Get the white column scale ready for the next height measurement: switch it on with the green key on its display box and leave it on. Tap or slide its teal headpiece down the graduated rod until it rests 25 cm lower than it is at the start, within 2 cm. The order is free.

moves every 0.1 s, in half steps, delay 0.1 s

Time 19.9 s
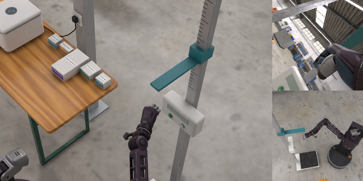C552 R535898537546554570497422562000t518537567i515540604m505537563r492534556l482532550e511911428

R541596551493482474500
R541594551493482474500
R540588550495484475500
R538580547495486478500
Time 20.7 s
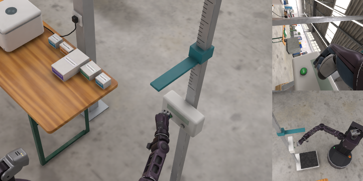C552 R551933557546545576463432563000t518537567i515540604m505537563r492534556l482532550e514923448

R503508503
R498502501
hold
hold
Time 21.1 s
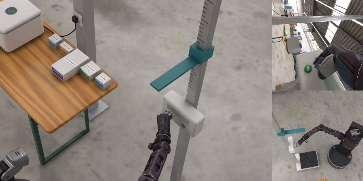C552 R553935558546546576464432563000t518537567i515540604m505537563r492534556l482532550e514924451

hold
hold
R499498498
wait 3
R499502498
R500506500
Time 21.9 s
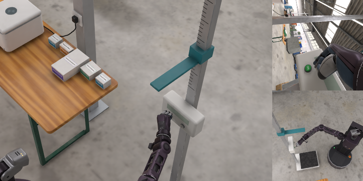C552 R553935558546546576464432563000t518537567i515540604m505537563r492534556l482532550e514924451

R501508502
R501510504
R501510504
R503510503
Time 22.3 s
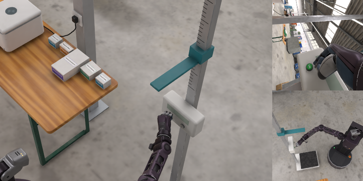C552 R554937559546546576464432563000t518537567i515540604m505537563r492534556l482532550e514924452

R503510503
R501508504
R501506504
R504504505
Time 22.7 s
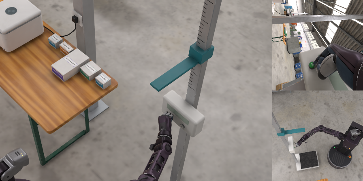C552 R555939559546546576464432563000t518537567i515540604m505537563r492534556l482532550e513925453

R505502506
R507500508i499503501
R507500508
R497500500i499503501
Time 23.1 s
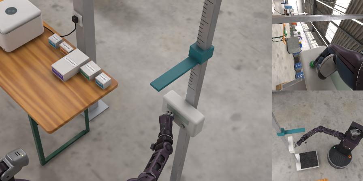C552 R556940561546545576463432563000t518537567i515539604m505537563r492534556l482532550e513925456

R499502498
hold
Ri499504501
hold
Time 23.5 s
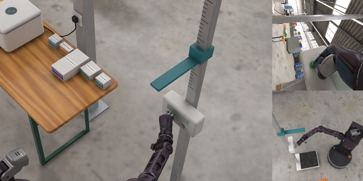C552 R556940560546546576464432563000t518537567i515539604m505537563r492534556l482532550e513925455

hold
Ri500501501
Ri499505502
R500500500i500501500
hold
Ri499502500
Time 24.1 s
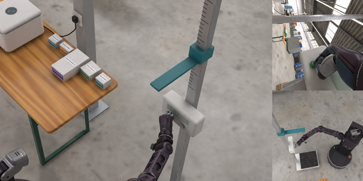C552 R556940560546546576464432563000t518537567i515540604m505537563r492534556l482532550e513925455

Ri499504501
Ri500499500
Ri500498500
R497500500i501496499
R493500495
R488500489i500497499e503494485
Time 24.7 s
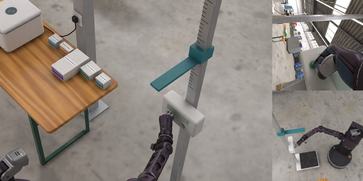C552 R556940560546546576464432563000t518537567i515537603m505537563r492534556l482532550e513925455

R475496480i500499500e504490468
R461492467i499502501e504492452
R449488456i499504502
R440482449i499504502
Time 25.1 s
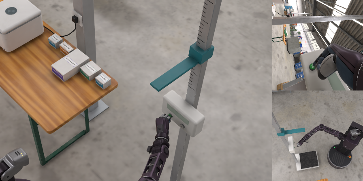C552 R550939555546546576464432564000t518537567i515536603m505537563r492534556l482532550e514924449

R436476447
R434468448
R441470456
R459474467e493494461
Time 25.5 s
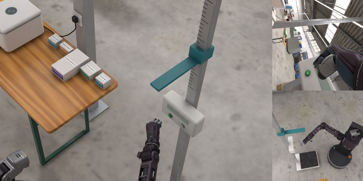C552 R539934544547545576464432563000t518537567i515540604m505537563r492534556l482532550e513932433

R472482479e493490474
R482488489
R490494495
hold
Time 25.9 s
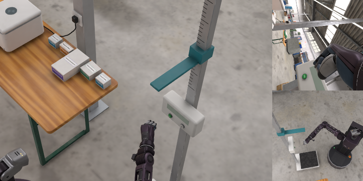C552 R534930540547545576464432563000t518537567i514540604m505537563r492534556l482532550e512931427

hold
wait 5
R497500503t500500501i500502501
Rt499500511i499512503m500500506r500499502
Rt498488530i500529504m499508525r500498515l500498508
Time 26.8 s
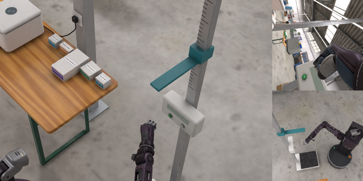C552 R534930540546546576464432563000t518537568i514540605m505537563r492534556l482532550e512931427

Rt496465536i501538501m498531539r498516539l499505528
Rt496455525i503536497m498551535r497544544l496530540
Rt497465510i504524496m499546519r497557530l493553529
Rt499481499m500524504r500544510l497549510
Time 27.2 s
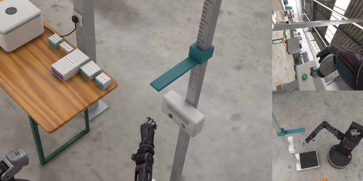C552 R534930540546546576464432563046t514510605i515577607m503561601r490545593l481536578e512931427

Rt500492498m501510499r501518499
Rt500496499r501507499l500512495
Rm500503500r500503499
hold
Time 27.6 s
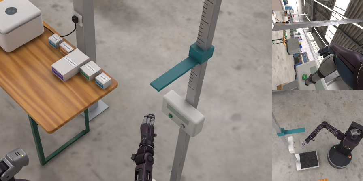C552 R534930541546546576464432563081t513491604i518589604m504588605r490587603l477585588e512931427

hold
hold
hold
hold
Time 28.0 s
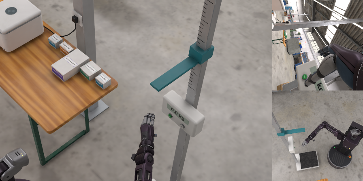C552 R534930540546546576464432563081t513489603i518589604m503589605r490590602l476586587e512931427

hold
hold
hold
hold
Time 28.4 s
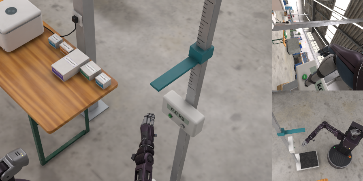C552 R534930540546546576464432563081t513489603i518589604m503589605r490590602l476586587e512931427

done
